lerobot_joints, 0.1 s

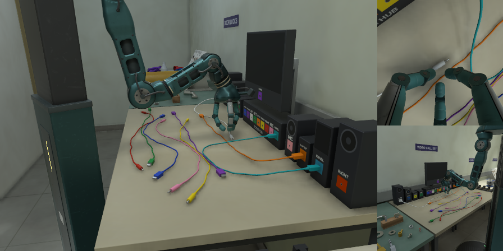R joints 23 4 114 0 -83 156, 398 -175 892, -14 -22 -96, -99 8 13, 20, tips 0 -18 152, 16 9 153, -16 9 153. Torso joints 735. Base. Camera -306 -849 1210, 58 75 -30, 79 -62 -3
{"j1.pos": 22.7, "j2.pos": 3.7, "j3.pos": 114.0, "j4.pos": -0.1, "j5.pos": -83.0, "j6.pos": 156.1, "grip.pos": 14, "thumb_x.pos": 0.0, "thumb_y.pos": -17.9, "thumb_z.pos": 152.3, "index_x.pos": 15.9, "index_y.pos": 9.2, "index_z.pos": 152.6, "middle_x.pos": -16.2, "middle_y.pos": 9.4, "middle_z.pos": 152.6, "t1.pos": 735.1, "forward.pos": 0.0, "left.pos": 0.0, "turn_left.pos": 0.0}

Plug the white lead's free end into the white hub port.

{"j1.pos": 29.1, "j2.pos": 3.3, "j3.pos": 114.4, "j4.pos": 10.5, "j5.pos": -82.2, "j6.pos": 154.2, "grip.pos": 14, "thumb_x.pos": 0.0, "thumb_y.pos": -17.2, "thumb_z.pos": 152.6, "index_x.pos": 16.4, "index_y.pos": 9.4, "index_z.pos": 152.7, "middle_x.pos": -16.4, "middle_y.pos": 9.4, "middle_z.pos": 153.2, "t1.pos": 735.1, "forward.pos": 0.0, "left.pos": 0.0, "turn_left.pos": 0.0}
